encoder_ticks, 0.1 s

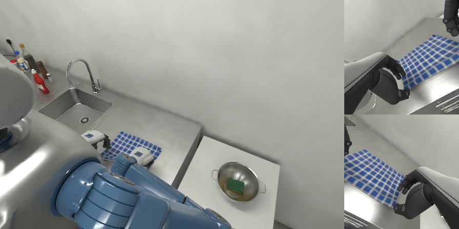R joints 24 38 -79 138 -8 -98 80, 413 -61 158, 5 1 -100, 100 0 5, 45, tips 21 33 176, 33 99 178, 9 99 178, -14 57 94, -31 55 85. L joints 36 61 -95 143 -10 -82 94, 398 204 145, 7 -1 -100, -100 0 -7, 45, tips 22 -34 176, 34 -99 178, 9 -100 178, -14 -57 94, -30 -55 85. Torso joints 636. Camera -10 -437 1149, 63 29 -72, 45 -89 3
2324,2476,1153,3619,1952,931,2959,45,21,33,176,33,99,178,9,99,178,-14,57,94,-31,55,85,2452,2745,970,3674,1933,1115,3118,45,22,-34,176,34,-99,178,9,-100,178,-14,-57,94,-30,-55,85,636

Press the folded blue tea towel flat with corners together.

2346,2509,1196,3606,2012,972,2941,45,22,34,176,34,99,178,9,100,178,-14,57,94,-30,55,85,2497,2734,1003,3669,2037,1113,3088,44,21,-33,177,34,-100,178,9,-100,178,-14,-57,94,-30,-55,84,636
